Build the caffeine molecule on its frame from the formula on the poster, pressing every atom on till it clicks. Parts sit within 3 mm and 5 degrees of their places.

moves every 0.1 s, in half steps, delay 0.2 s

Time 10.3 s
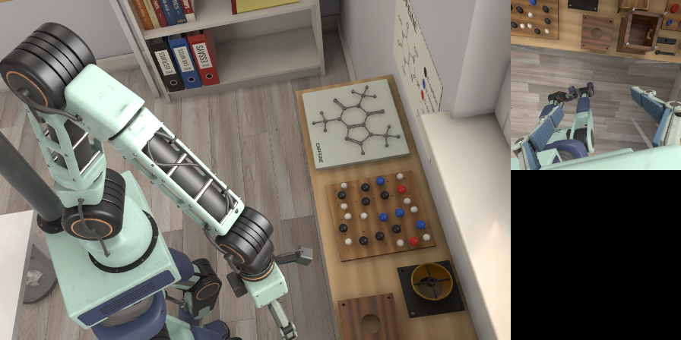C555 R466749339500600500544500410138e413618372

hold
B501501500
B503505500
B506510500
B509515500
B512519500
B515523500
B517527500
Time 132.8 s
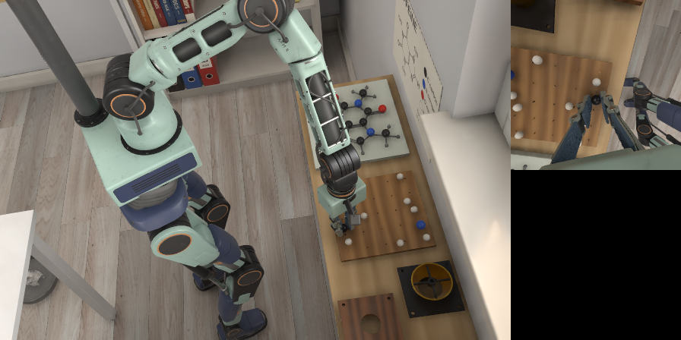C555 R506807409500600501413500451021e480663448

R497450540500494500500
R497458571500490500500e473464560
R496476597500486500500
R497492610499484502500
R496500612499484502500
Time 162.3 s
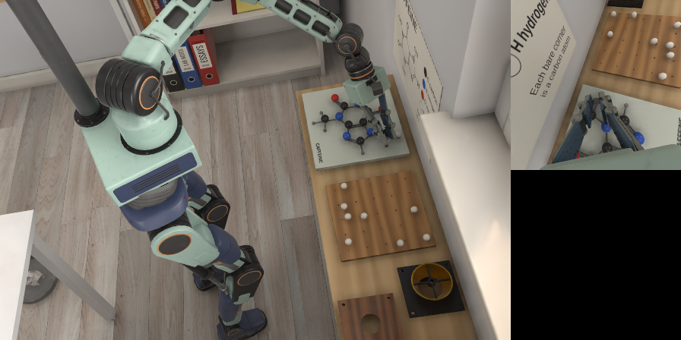C555 R540801470528587459417500444016e447699524

R502518501
R502516501
R498518499
R496522498
R496520498
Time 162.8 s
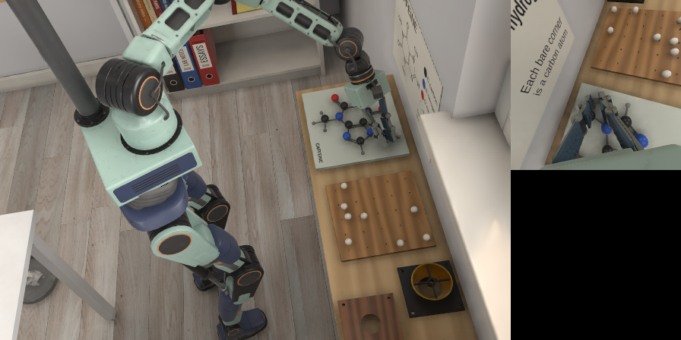C555 R540805470528587459417500444016e448702524

R494526499
hold
hold
R496516498
R498508499
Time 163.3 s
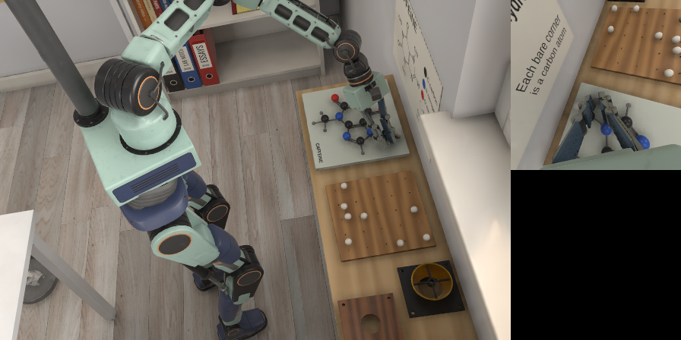C555 R540806470529586459417501444016e448703524

R498506499
hold
hold
R500500500
R500496500
hold
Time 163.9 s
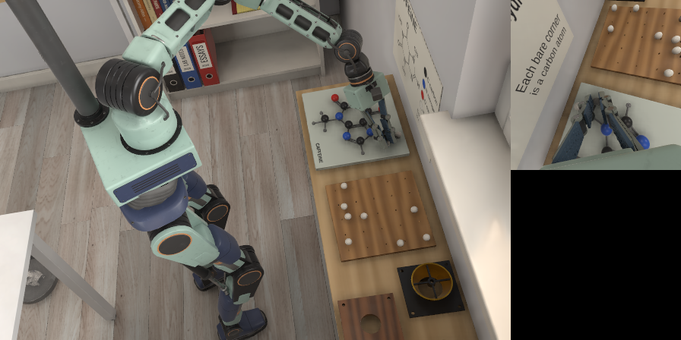C555 R540806470528587459417500444016e448702524

R500494500
hold
hold
R500494500500500500510
R500494500500500500508
hold
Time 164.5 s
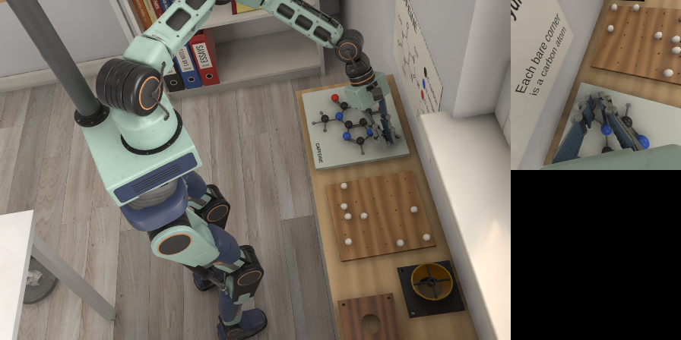C555 R540805470528587459417500444017e449702523

hold
R498496499
R498484499
R503472488500496500500e498478499
R508462468500490500500e509462491
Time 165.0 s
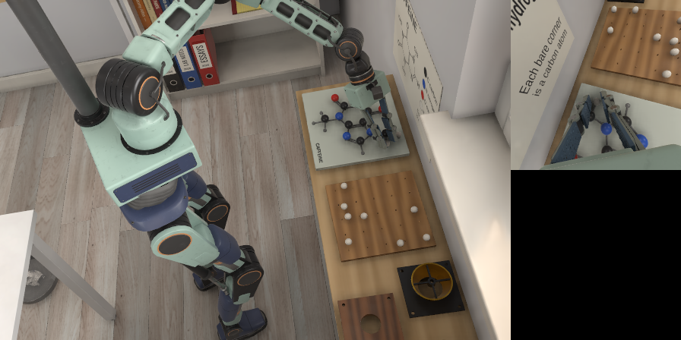C555 R540803470528587459417500444024e448700524

R512466438502482501500e534438469
R517478411502474501500
R518492396501470503500
R518498394501468503500
R515500406501470503500
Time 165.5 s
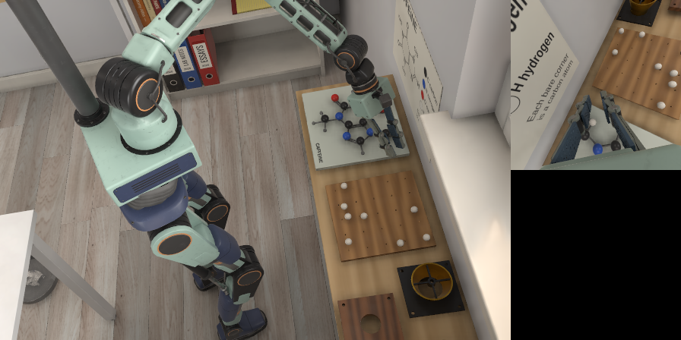C555 R544797452534588466429500429024e460683511

R511500426499476502500
R510500443500480500500e542442370
R507502446501482503500e534450355
R507502440501482503500e527456330
R513500436502480501500e516470332
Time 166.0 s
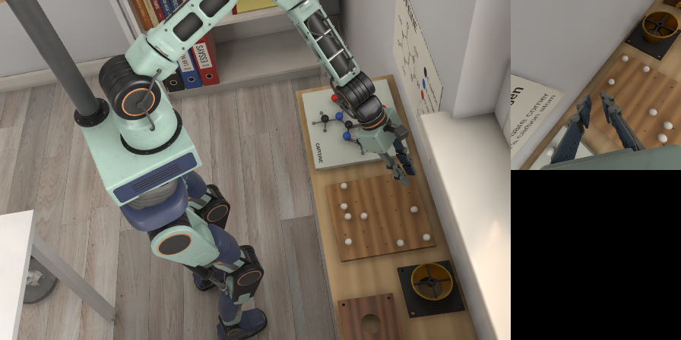C555 R547797433540588475446500416024e476663473

R514500434502478501500
R516500424502474501500
R518502410504470502500
R517508407504470502500
R512514418502474501500
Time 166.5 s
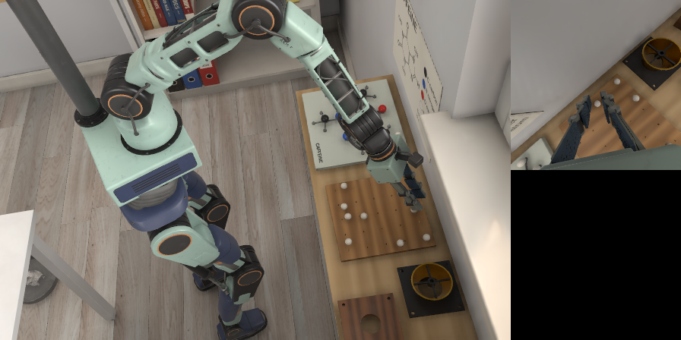C555 R552796413544589485467501406024e477660434

R509516441502482501500
R506516468502490501500
R502514490500494500500
hold
R499502497
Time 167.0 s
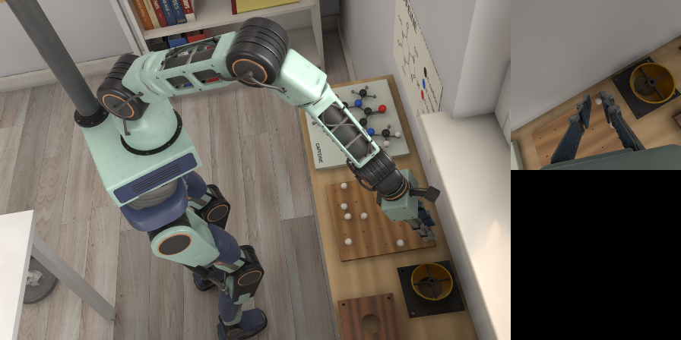C555 R555800399545589493482502402024e475665417

hold
hold
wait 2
R501516503
R501530503
R500530500
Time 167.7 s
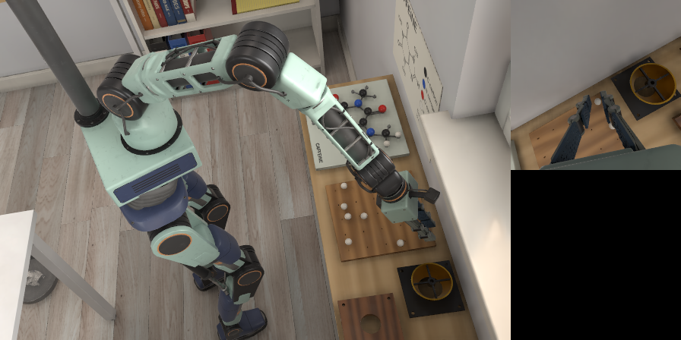C555 R555801399545589493482501402024e475667416

R500522500
R500514500
R500508500
R500504500
hold
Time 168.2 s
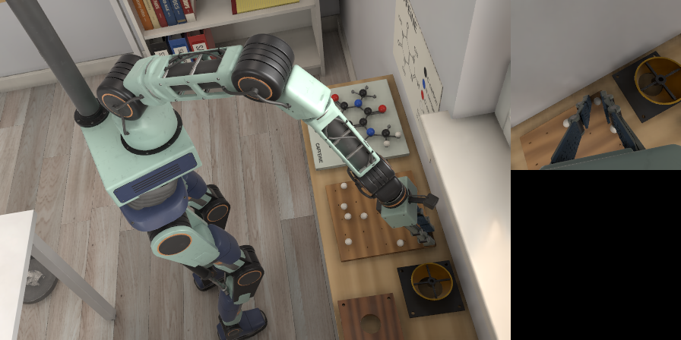C555 R555807399545589493482501402024e476671413

hold
R500500500500500500476
hold
hold
hold
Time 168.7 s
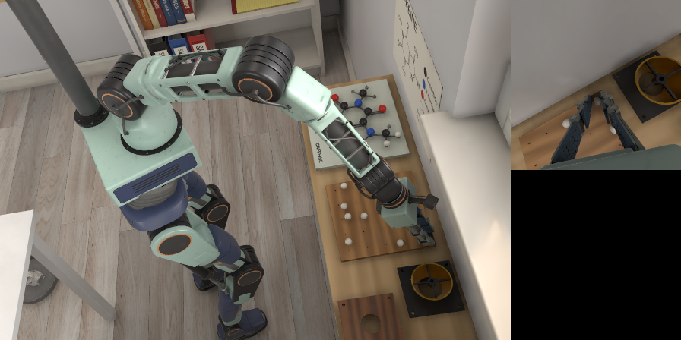C555 R555807399545589493482501402016e476671413

hold
hold
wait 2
R500488500
R499474502
R497458516
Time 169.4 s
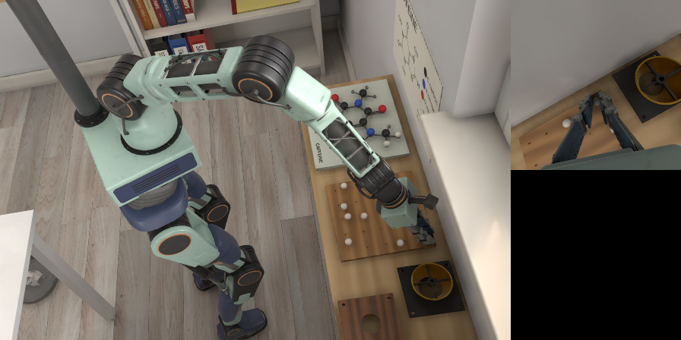C555 R555807399545589493482501402016e476670413

R495448535
R493458565
R488476591
R487490604
R489498604
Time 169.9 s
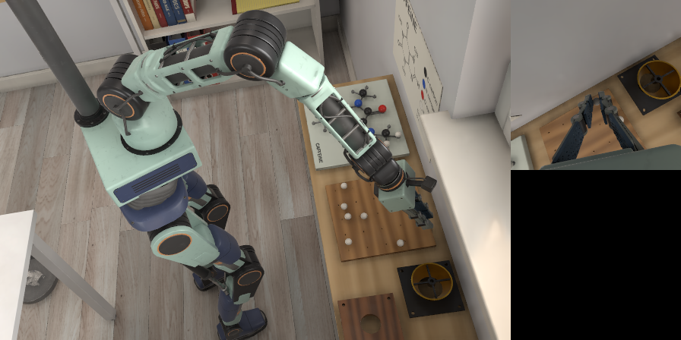C555 R553796410545589493482502402016e475660424

R489500604
R487500604e504490565
R487500604
R487500604
R489500604
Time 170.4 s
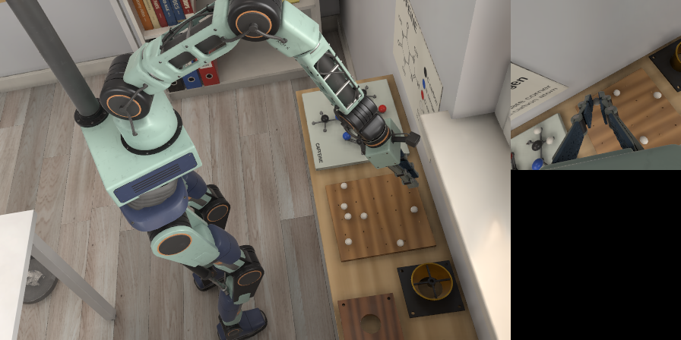C555 R549796438545589493482501402016e476656443

R488500606
R486500605
R487500604e477504606
R488500595e471510610
R490500585e468512602
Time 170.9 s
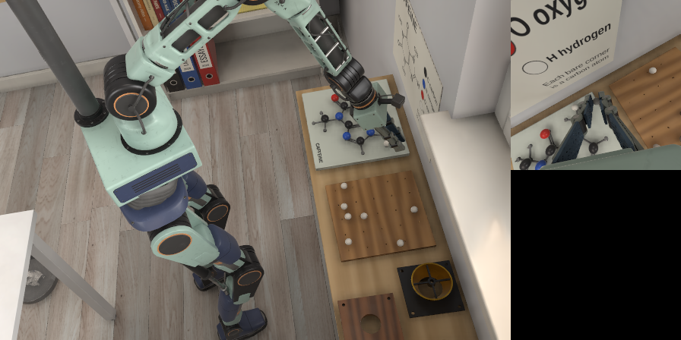C555 R545796467545589493482501402016e472656470

R491498588e484506545
R488500595e499502506
R487500599
R486502605
R487506599
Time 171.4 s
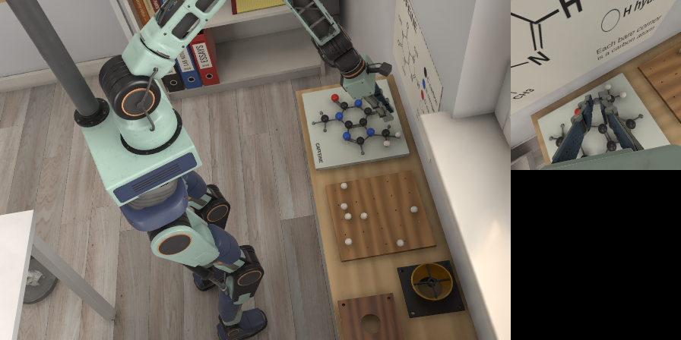C555 R542795492545589493482501402016e469658482

R490512587
R493516565
R496518540503500499500
R499514517
hold
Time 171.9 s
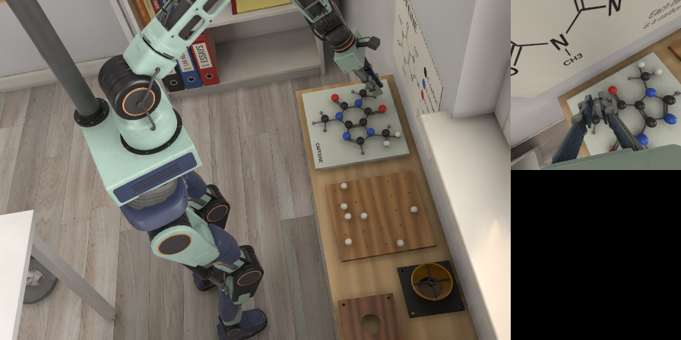C555 R539798515545589493482501402016e469664489

hold
hold
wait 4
R496510498
R495518498
R496520498
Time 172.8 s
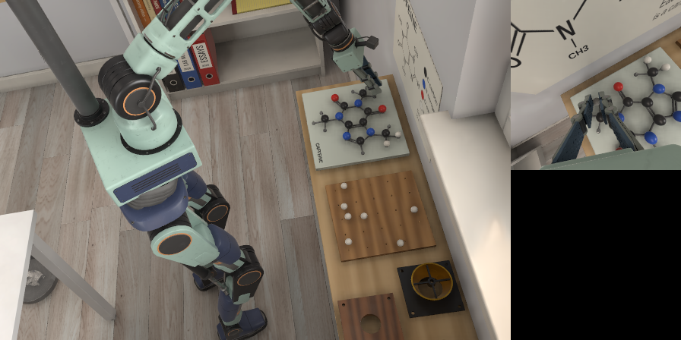C555 R539800515545589493482502402016e469665489

R498518499e499514513
R501520498e499514513
R498522499e501516513
R496520498e501516512
R495526498e502518510
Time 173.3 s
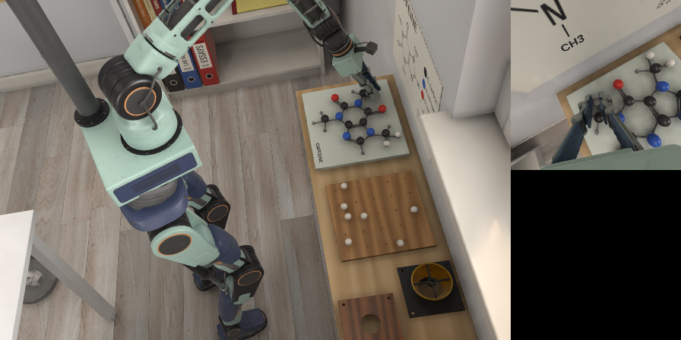C555 R538805515545589494482502402016e469668493

Re504516506
R495524498498500504500
R496514498
R498506499
R498504499
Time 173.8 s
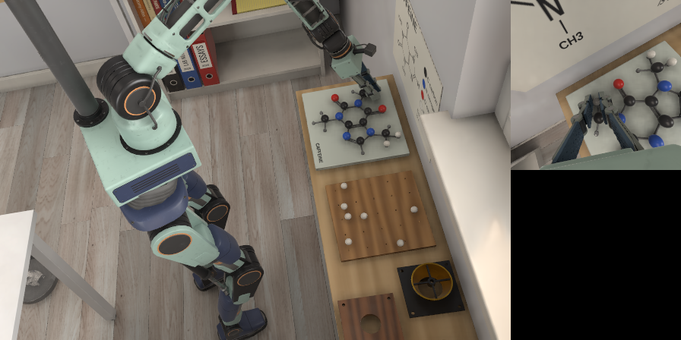C555 R538805515546588493482502402015e469669494

hold
hold
R498500499
R498496499
hold
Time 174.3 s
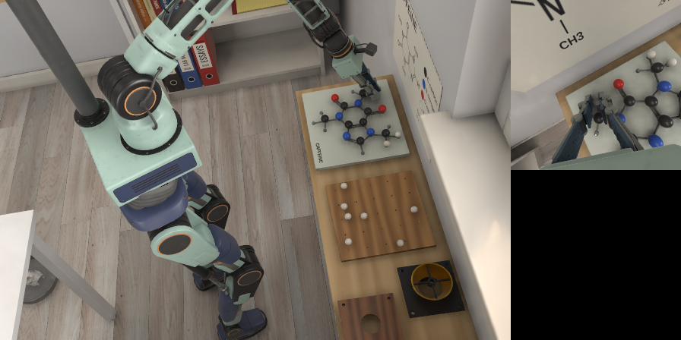C555 R538805515545589493482502402015e469669493

hold
hold
R499496502500500500510
R499496502500500500508
hold
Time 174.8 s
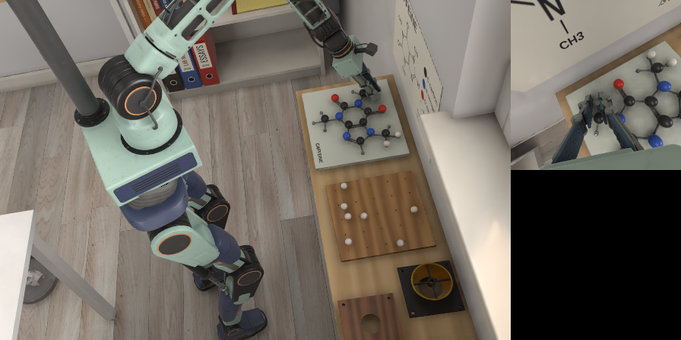C555 R538805515545589493482502402019e469668492

R501500498
R501494498
R500482500
R501470487500498500500
R503460464499494502500
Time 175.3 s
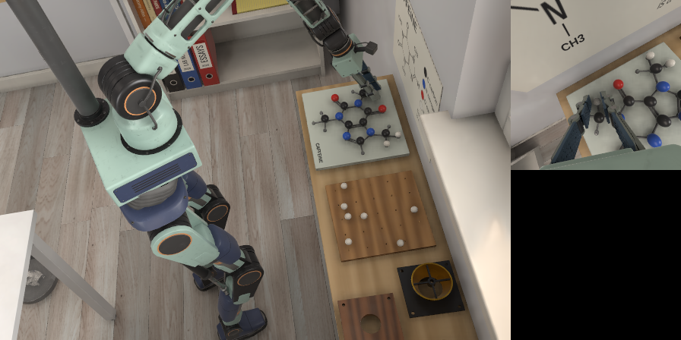C555 R538803515545589493482502402024e469667491

R508464438500488500500
R512478413500482500500e489466480
R514490405500482500500e492476483
R509498421500484500500e511484455
R504504432499486502500e530488417
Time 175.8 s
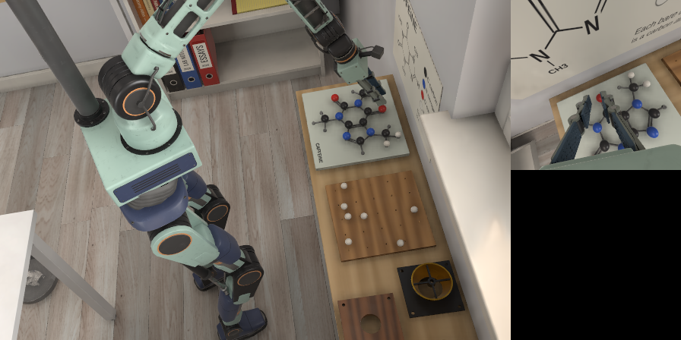C555 R541795498546589499494502400024e467658485

R507502431500486500500
R510500419500484500500
R511500402500480500500
R512500394500476500500
R513500392500476500500
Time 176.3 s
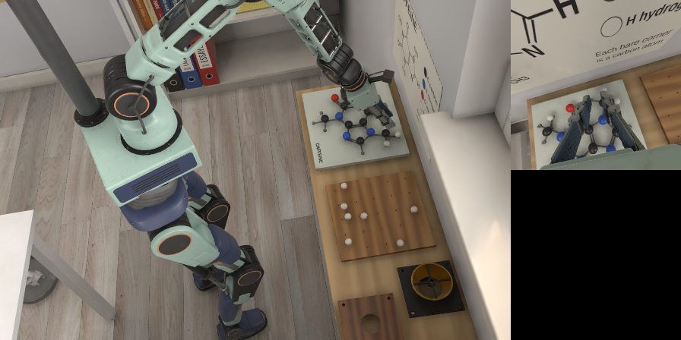C555 R543796476545589505509501400024e475655456

R511500396500478500500
R512500394500478500500
R512500394500478500500
R513502392500478500500
R512504394502478501500
